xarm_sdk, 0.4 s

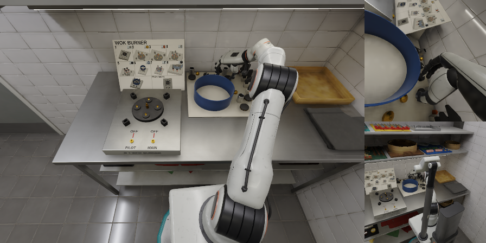R 842 -206 87, 29 -9 -95, 65 75 13, 62, tips 21 23 177, 33 109 178, 9 104 178, -14 57 94, -30 55 85. Base. Camera 17 148 711, 60 -6 -80, -10 -100 0
arm.set_servo_cartesian([841.6, -206.2, 86.7, 172.3, 15.9, 136.9])
arm.set_gripper_position(389)
arm.move_thumb(21.2, 22.8, 176.9)
arm.move_index(33.3, 108.6, 178.0)
arm.move_middle(8.5, 104.2, 178.0)
arm.move_ring(-14.0, 57.1, 93.9)
arm.move_little(-30.2, 55.4, 84.8)
base.move(0.0, 0.0, 0.0)

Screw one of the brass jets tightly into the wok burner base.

arm.set_servo_cartesian([831.1, -214.6, 85.7, 174.5, 11.5, 134.1])
arm.set_gripper_position(234)
arm.move_thumb(21.2, 37.8, 176.9)
arm.move_index(33.3, 95.4, 178.1)
arm.move_middle(8.5, 95.1, 178.0)
arm.move_ring(-14.1, 57.2, 94.0)
arm.move_little(-30.2, 55.6, 85.1)
